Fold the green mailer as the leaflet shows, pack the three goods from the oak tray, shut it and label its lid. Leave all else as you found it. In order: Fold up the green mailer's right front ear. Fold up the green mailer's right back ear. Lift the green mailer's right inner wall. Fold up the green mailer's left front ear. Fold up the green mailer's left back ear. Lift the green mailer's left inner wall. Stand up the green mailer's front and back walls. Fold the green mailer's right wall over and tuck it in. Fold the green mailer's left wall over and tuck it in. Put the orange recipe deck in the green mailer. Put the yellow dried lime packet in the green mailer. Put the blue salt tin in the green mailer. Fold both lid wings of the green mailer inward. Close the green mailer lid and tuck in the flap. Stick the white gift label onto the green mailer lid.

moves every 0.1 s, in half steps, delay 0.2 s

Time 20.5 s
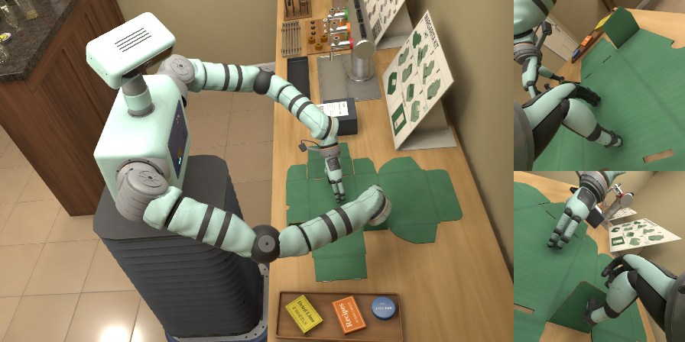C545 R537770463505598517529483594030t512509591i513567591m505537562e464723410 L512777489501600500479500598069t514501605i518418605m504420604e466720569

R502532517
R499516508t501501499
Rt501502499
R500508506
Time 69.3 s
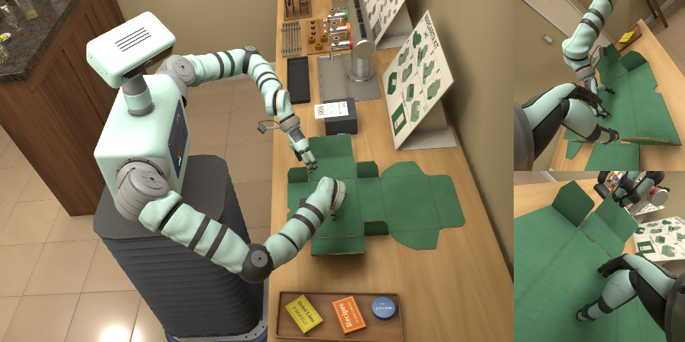C545 R511777473501600501530499595073t512496604i518582606m502582604e457727397 L491752498513599492460512591048t513490605i518429606m504430606e454711593

L472498514510536496500t500501500m500501500
L472498514510534496500t500492498i500506499m500503499
L474498512510534496500t500498500i500502500m500502500
L474498512509532495500t500492498i500506499m500504499
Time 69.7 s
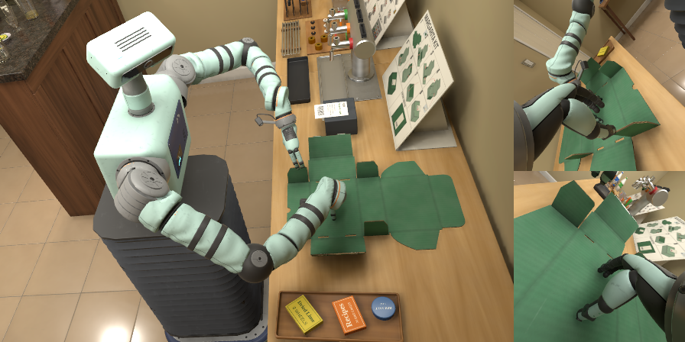C545 R511777473501600501530499595073t512496604i518582606m502582604e457727397 L484752502516599497489505599034t513484605i518437605m504437605e454705596

L481498509507524496500t500502500i500499500m499500500
L491498502m500499500
hold
hold
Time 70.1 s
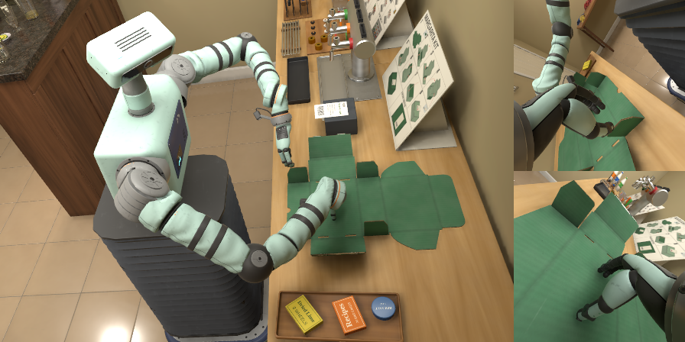C545 R511777473501600501530499595073t512496604i518582606m502582604e457727397 L480752504518598499507500600029t513481604i518440605m503439605e454703597

L500502500
L503520500t500496500i500504500m500505500
L507540499
L509544498t500496500i500504500m500505500
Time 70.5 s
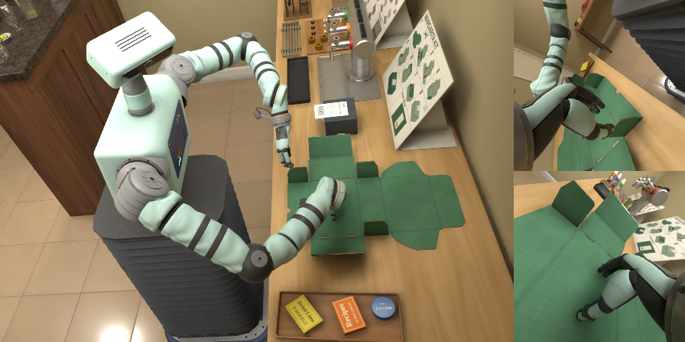C545 R511777473501600501530499595073t512496604i518582606m502582604e457727397 L480753504518598499507500600031t513483604i518439605m504438605e453704596

L507540499t500497500i500504500m500505500
L504532499t500497500i500504500m500505500
L504522499t500497500i500504500m500505500
L502512499t500497500i500504500m500505500
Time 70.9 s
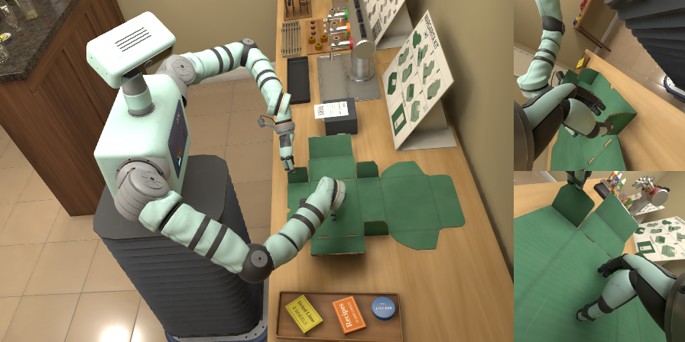C545 R511777473501600501530499595073t512496604i518582606m502582604e457727397 L482763504517598499507500600020t513478604i518444605m504445605e453710595

L502506499t500497500i500504500m500505500
L502502499t499496500i500505500m500505500
Li500505500m500505500
Lt500496500i500505500m500505500
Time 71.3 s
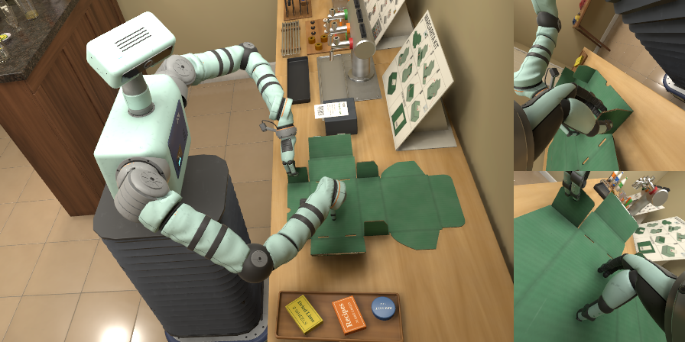C545 R511777473501600501530499595073t512496604i518582606m502582604e457727397 L482766504518598499506500600010t513474604i518450605m504452605e452711594

Lt500496500i500505500m500505500
Lt500496500i500505500
Lt500499500m500501500
Lt501489496i499507496m500504497
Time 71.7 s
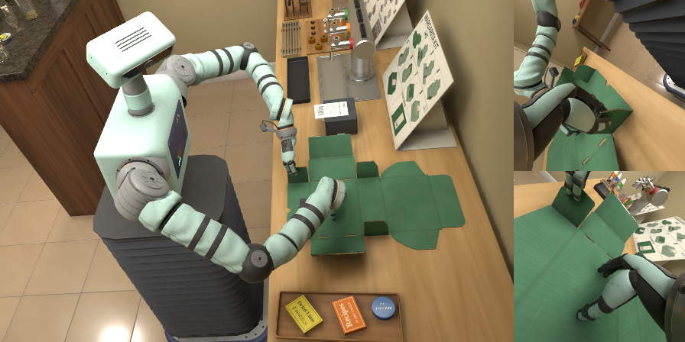C545 R511777473501600501530499595073t512496604i518582606m502582604e457727397 L482766504518598499507500600001t513470605i518456606m504457606e452711594

L502498499t503477489i498514492m500508495
L509492498500500503500t504469483i498518489m501511493
L517484498501500504500t504471484
L523482499501500504500m502511493
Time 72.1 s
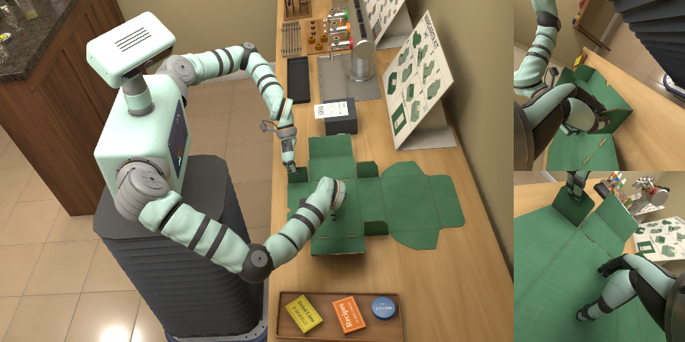C545 R511777473501600501530499595073t512496604i518582606m502582604e457727397 L483765504517599499507500600000t513468604i519458604m502458605e453711594

L529482496501500504500
L533484495500500506500i498518490m502512493
L537486497500500506500
L540490497501500504500
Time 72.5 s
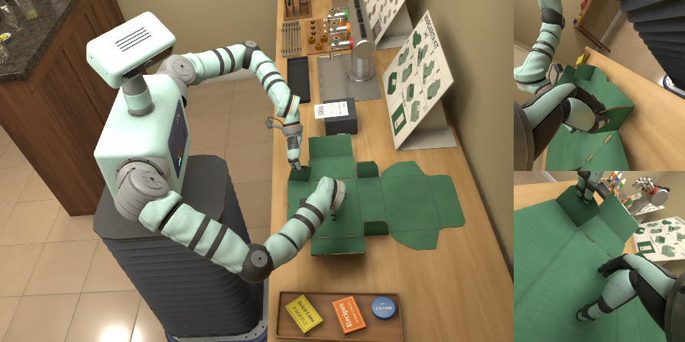C545 R511777473501600501530499595073t512497604i518582606m502582604e457727397 L489763504512599499507500600000t514467603i518458604m504458605e457708592

L544494496500500506500
L547502496501498507500
L546508494502498506500
L544518496502500506500
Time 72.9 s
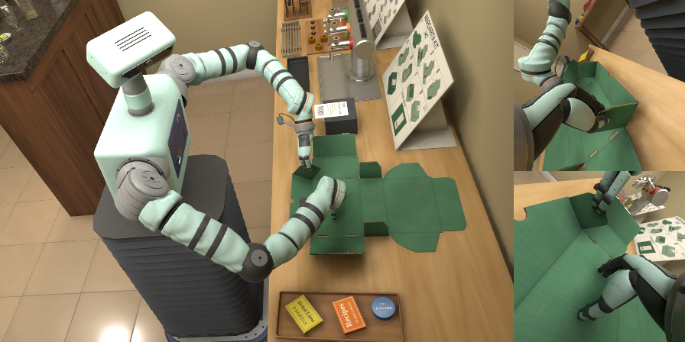C545 R511777473501600500530499595072t510498605i518582606m502583604e457727397 L496762503507600499507501600000t514467603i517459604m504457606e461708587

L543524497501500507500
L536530498
L528532499501498504500t503472485i499517491m500514491
L516522500
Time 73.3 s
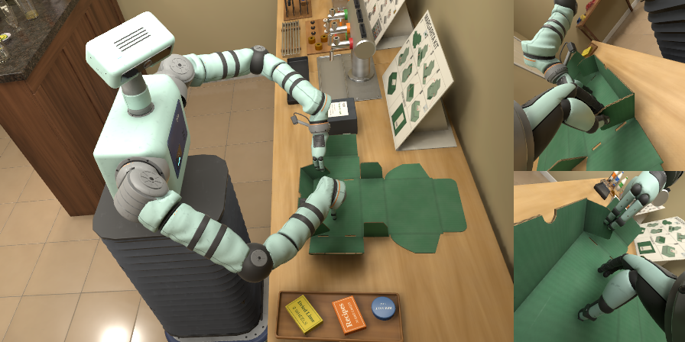C545 R511777473501600500530499595072t510498605i518582606m502583604e457727397 L506766502502600499507500600000t513467603i517458604m504457606e464710581

L503512500
hold
hold
R496518495 L498504501t503479490i499513493m500511493
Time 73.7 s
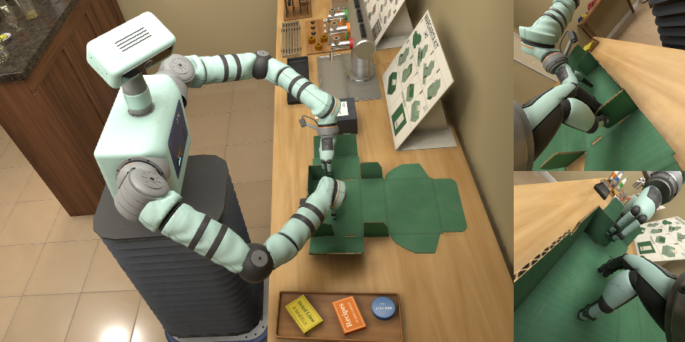C545 R511777473501600500530499595072t510498605i518582606m502583604e457727397 L508768502500600500506500600000t512467603i517458604m504457606e465712579

R497520497 L498500501t501492497i500505498m500504498
L497498500t500501500i499500500m500499500
R496520495 L500494500t499501500i499499500
L500472500t499501500i500498500m500498500
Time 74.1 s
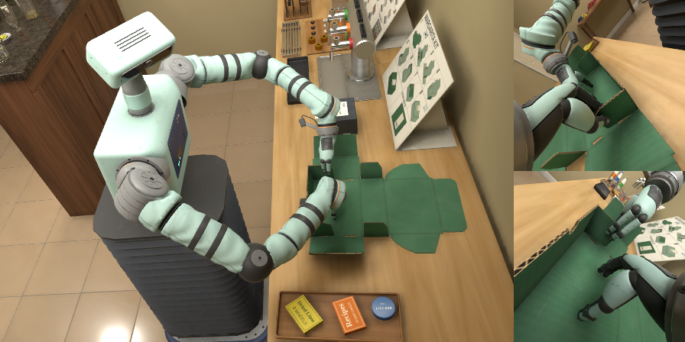C545 R511777474501600500530499595073t510497604i518582606m502583604e457727398 L508767502500600500506500600000t512469604i517458605m505456606e465711579

L503448500t500501500i500498500m500497500
L514438498500502497500t500505500i500493500m500493500
L531440496t501511500i500487500m499488499
L561460494499502496500t501513501i500485501m499486500
